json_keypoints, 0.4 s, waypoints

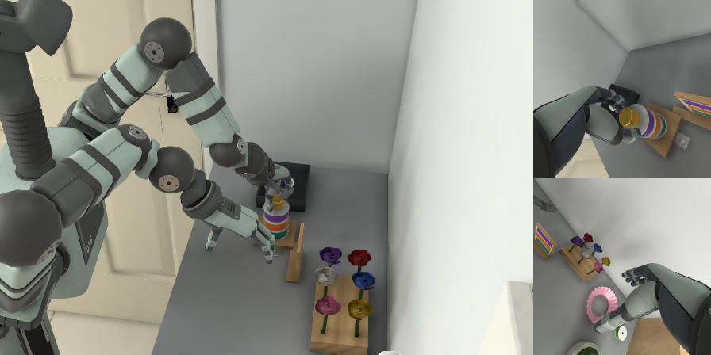R 411 -105 306, 0 0 -100, 100 0 0, 81, tips 13 -10 103, 18 89 104, 3 90 105, -11 90 102. L 466 228 116, 0 0 -100, -48 -88 0, 41, tips 12 -13 104, 20 -66 105, 6 -66 105, -8 -34 55. Base. Camera 483 -871 1112, -3 76 -65, 100 4 1
{"right": {"points": [410.8, -104.5, 425.7, 360.3, -104.7, 305.7, 460.9, -104.6, 305.6], "thumb": [12.5, -10.4, 103.3], "index": [17.8, 89.0, 104.3], "middle": [3.3, 89.6, 105.3], "ring": [-10.5, 89.9, 102.2]}, "left": {"points": [466.9, 227.8, 236.3, 451.8, 201.4, 116.2, 480.9, 255.2, 116.3], "thumb": [12.5, -12.7, 104.4], "index": [20.1, -66.5, 105.4], "middle": [5.6, -66.4, 105.5], "ring": [-8.2, -34.3, 55.1]}, "base": [0.0, 0.0, 0.000]}

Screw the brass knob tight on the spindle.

{"right": {"points": [411.1, -104.0, 425.5, 360.6, -104.2, 305.7, 461.2, -104.2, 305.4]}, "left": {"points": [467.8, 229.7, 234.8, 479.1, 201.4, 114.7, 454.9, 258.0, 114.9], "thumb": [12.4, -12.8, 104.4], "index": [19.9, -66.5, 105.3], "middle": [5.7, -66.6, 105.5], "ring": [-8.2, -34.2, 55.1]}, "base": [-0.1, 0.0, 0.000]}
